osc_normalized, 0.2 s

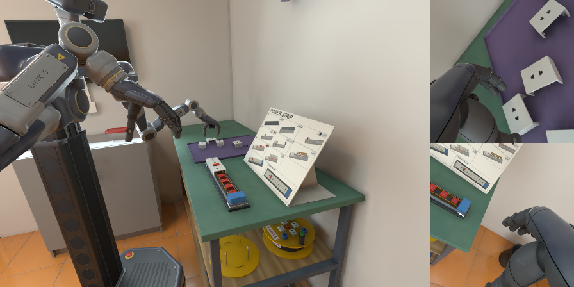R 321 -260 313, 0 0 -100, 98 17 0, 96, tips 15 -12 123, 21 106 124, 4 106 125, -13 107 122, -28 104 102. L 439 541 70, -6 19 -98, -95 -31 0, 66, tips 15 -6 124, 23 -87 125, 6 -87 126, -10 -40 66, -21 -39 60. Base. Camera 484 -765 454, -2 95 -33, 100 0 -6

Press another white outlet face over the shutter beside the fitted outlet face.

[0.000, 0.000, 0.000, 0.000, 0.000, 0.000, -1.00, 0.000, 0.000, 0.000, 0.000, 0.000, 0.000, 0.000, 0.000, 0.000, 0.000, 0.000, 0.000, 0.000, 0.000, 0.000, -0.007, 0.044, -0.045, 0.000, 0.000, 0.000, -0.38, 0.000, 0.000, 0.000, 0.000, 0.000, 0.000, 0.000, 0.000, 0.000, 0.000, 0.000, 0.000, 0.000, 0.000, 0.000, 0.000, 0.000, 0.000]
